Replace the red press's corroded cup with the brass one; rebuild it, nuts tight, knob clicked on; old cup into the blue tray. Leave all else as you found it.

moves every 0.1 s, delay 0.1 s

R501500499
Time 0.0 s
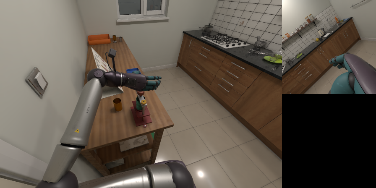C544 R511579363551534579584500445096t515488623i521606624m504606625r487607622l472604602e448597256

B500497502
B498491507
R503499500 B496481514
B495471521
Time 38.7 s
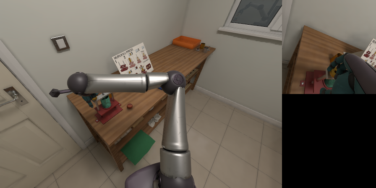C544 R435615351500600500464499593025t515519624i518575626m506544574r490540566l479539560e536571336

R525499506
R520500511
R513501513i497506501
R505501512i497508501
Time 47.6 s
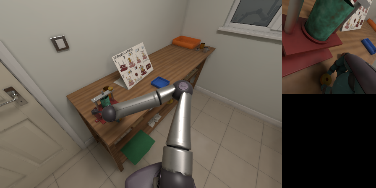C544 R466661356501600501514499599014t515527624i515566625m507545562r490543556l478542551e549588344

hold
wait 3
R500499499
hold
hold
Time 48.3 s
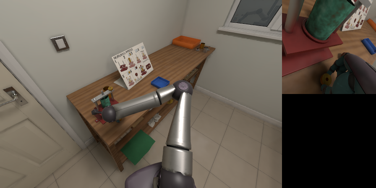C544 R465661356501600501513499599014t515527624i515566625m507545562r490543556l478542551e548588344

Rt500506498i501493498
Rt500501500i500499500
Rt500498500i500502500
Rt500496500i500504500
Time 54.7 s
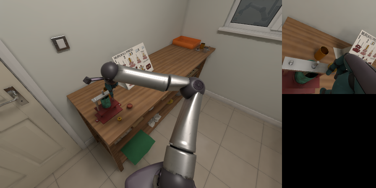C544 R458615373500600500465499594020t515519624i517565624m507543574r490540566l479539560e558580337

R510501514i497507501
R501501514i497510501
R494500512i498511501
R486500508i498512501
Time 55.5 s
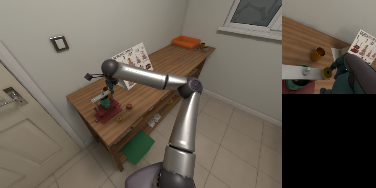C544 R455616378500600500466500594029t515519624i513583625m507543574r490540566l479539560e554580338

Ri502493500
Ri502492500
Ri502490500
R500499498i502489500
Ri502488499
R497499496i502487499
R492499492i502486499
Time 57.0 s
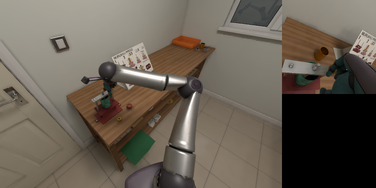C544 R456615372500600500465500594019t515519624i516562623m507543574r490540566l479539560e555579337

R517499508i499513502
R512500512i498514502
R505500514i498514501
R496501513i498514501e493505505
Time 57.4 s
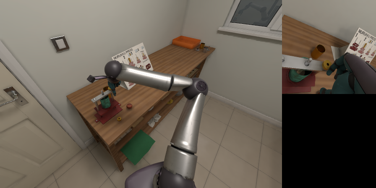C544 R460615376500600500466500594024t515519624i515572625m507543574r490540566l479539560e559580337

R488501509i499512500
R483500504i500506500
R481498499i501502500
R481498494i501498501
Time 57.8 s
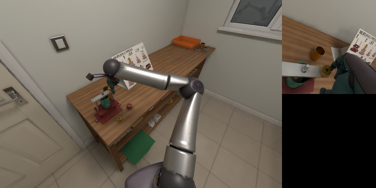C544 R456615378500600500466500594030t515519624i513584625m507543574r490540566l479539560e554580338

R484499490i502494500
R490499487i502492500e491499502
R497499486i501490500
R505499487i500490500
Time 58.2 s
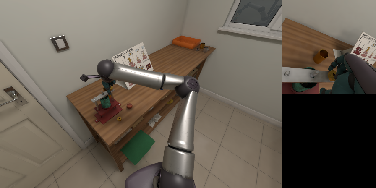C544 R452615375500600500465500594028t515519624i516580626m507543574r490540566l479539560e551579339

R512499489i500491500
R519499494i500491499
R523499499i499493499
R524499506e518504497
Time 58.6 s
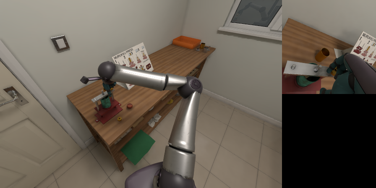C544 R457615372500600501464499593021t515519624i517566625m507543574r490540566l479539560e555579338

R520500511e514506499
R513501514i497506500
R506501514i497509501
R498501513i498511501
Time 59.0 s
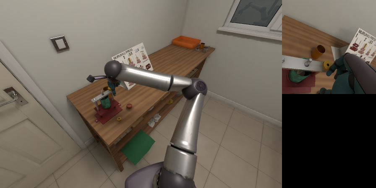C544 R460615376500600500465500594020t515519624i515566624m507543574r490540566l479539560e558581337

R490500509i498512501
R484500505i499511501
R480500499i499509501
R478499493i500503501e480500506
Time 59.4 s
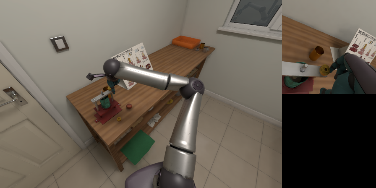C544 R455615378500600500466500594029t515519624i513583625m507543574r490540566l479539560e554580338

R482499489i501497500
R488499486i502493500
R497499486i502491500
R505499486i502490500
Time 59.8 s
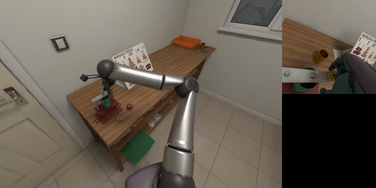C544 R452615374500600500465500594028t515519624i515581626m507543574r490540566l479539560e551579339

R513499490i501491499
R519499494i500490499
R522499500i499492499
R525499506i499494499e518505497
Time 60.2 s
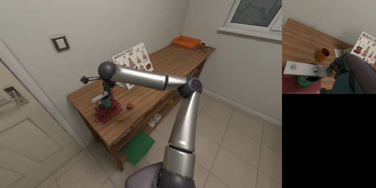C544 R456615372500600500464499593021t515519624i517566624m507543574r490540566l479539560e555579338

R521500511i498501500
R514501513i497506501
R505501514i497508501
R497501513i497510501
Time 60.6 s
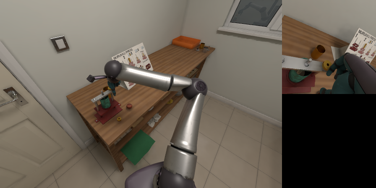C544 R460615375500600500465500594020t515519624i515566624m507543574r490540566l479539560e558581337

R490500510i498511501
R484500505i499512501
R479500499i499510501
R478499493e481499505
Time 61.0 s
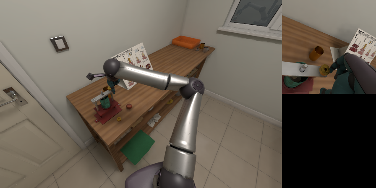C544 R456615378500600500466500594028t515519624i513581625m507543574r490540566l479539560e554580338

R482499489i501498500e485500504
R489499486i502494500
R497499485i502491500
R505499486i502490500
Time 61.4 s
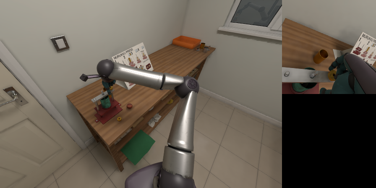C544 R452615374500600500465500594029t515519624i515581626m507543574r490540566l479539560e551579339

R512499490i501490500
R519499494i500490499
R522499500i499492499e518504497
R524500506i498495499
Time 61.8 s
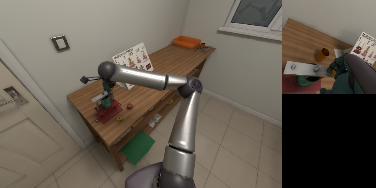C544 R456614372500600501464499593021t515519624i517567624m507543574r490540566l479539560e555579338

R520500511
R514501514i498505501
R505501514i498508501
R497501512i498509501
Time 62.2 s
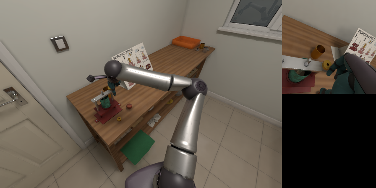C544 R460615376500600500465500594022t515519624i515568625m507543574r490540566l479539560e558580337

R489500509i499509501
R484499504
R482499505i500503501e482502507
R484498510i501498500e483504507
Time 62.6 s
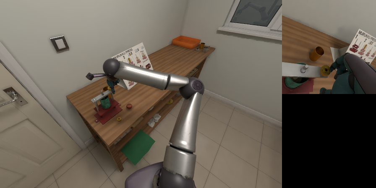C544 R456615378500600500466500594028t515519624i513581626m507543574r490540566l479539560e554580338

R490499512i502495500
R496499510i501495500
Ri501497500
hold
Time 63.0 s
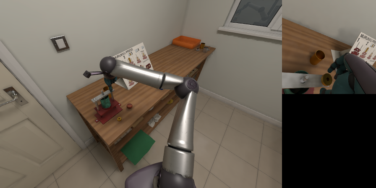C544 R453614382500600500465500594025t515519624i515575626m507543574r490540566l479539560e551581340

R501499499
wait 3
Rt500504500i500494500
hold
Rt500504500i500494499
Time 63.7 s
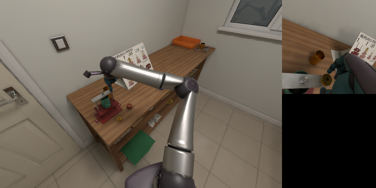C544 R453614382500600500465500594019t515522624i515570626m507543574r490540566l479539560e551581340

Rt500504500i500494499
Rt500504500i500495500
Rt500504500i500501500
R501499499t500501500
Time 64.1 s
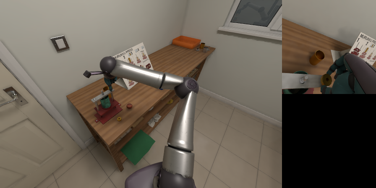C544 R453614382500600500465500594015t515526624i515568625m507543574r490540566l479539560e551581340

Rt500504499i500494499l500500499
Rt501510498i501488498m500500497r500500497l500500497
Rt501514496i502484496l501500497
R501499499500492500500i502486496m500500497r500500497
R501499499500479500500t501515496i502485496m500500497r500500497l501501498e512517505
